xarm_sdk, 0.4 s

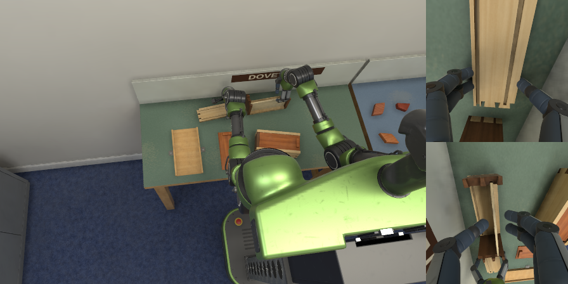R 617 -52 969, -10 9 -99, -99 -10 9, 24, tips 0 -21 145, 12 20 147, -12 20 147. L 632 181 856, 0 0 -100, 99 11 0, 63, tips 0 39 145, 12 -42 146, -12 -42 146. Base. Camera -71 389 2256, 36 -8 -93, -13 -99 3
right.set_servo_cartesian([617.4, -51.9, 969.4, 175.0, 5.6, -84.5])
right.set_gripper_position(164)
right.move_thumb(0.0, -21.5, 145.2)
right.move_index(11.5, 19.9, 146.7)
right.move_middle(-11.5, 20.1, 146.7)
left.set_servo_cartesian([632.1, 181.0, 856.4, -179.7, -0.1, 96.2])
left.set_gripper_position(427)
left.move_thumb(0.0, 38.8, 144.7)
left.move_index(11.5, -41.8, 146.5)
left.move_middle(-11.5, -41.5, 146.4)
base.move(0.0, 0.0, 0.0)

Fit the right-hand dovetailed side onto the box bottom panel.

right.set_servo_cartesian([601.2, -45.1, 992.9, 169.9, 12.4, -84.2])
right.set_gripper_position(240)
right.move_thumb(0.0, -30.0, 145.2)
right.move_index(11.5, 28.9, 146.7)
right.move_middle(-11.5, 29.1, 146.7)
left.set_servo_cartesian([632.0, 180.2, 874.3, -179.6, 0.9, 96.7])
left.set_gripper_position(326)
left.move_thumb(0.0, 5.4, 134.9)
left.move_index(11.5, -12.0, 140.5)
left.move_middle(-11.5, -10.6, 139.5)
